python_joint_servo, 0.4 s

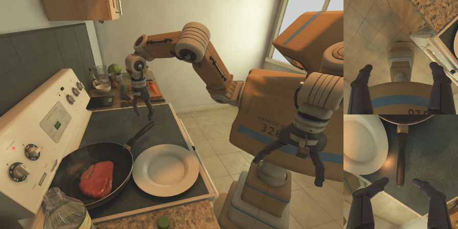R joints 139 8 93 100 67 47 -111, 240 -568 163, -6 0 -100, -8 -100 0, 54, tips 0 -35 146, 0 35 146. L joints 147 -10 -105 91 -58 54 -70, 283 -14 182, 0 0 -100, 0 -100 0, 126, tips 0 75 146, 0 -74 147. Torso joints 472. Camera 723 -106 552, -72 -47 -51, -54 84 -1
right.servo_j([2.433, 0.131, 1.623, 1.742, 1.176, 0.826, -1.939])
right.gripper.move(0.054)
right.move_thumb(0.000, -0.035, 0.146)
right.move_index(0.000, 0.035, 0.146)
left.servo_j([2.571, -0.182, -1.834, 1.596, -1.019, 0.935, -1.218])
left.gripper.move(0.126)
left.move_thumb(0.000, 0.075, 0.146)
left.move_index(0.000, -0.074, 0.147)
torso.move(0.472)

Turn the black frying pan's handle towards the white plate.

right.servo_j([2.356, 0.144, 1.636, 1.796, 1.153, 0.730, -1.990])
right.gripper.move(0.055)
right.move_thumb(0.000, -0.036, 0.146)
left.gripper.move(0.099)
left.move_thumb(0.000, 0.058, 0.147)
left.move_index(0.000, -0.055, 0.147)
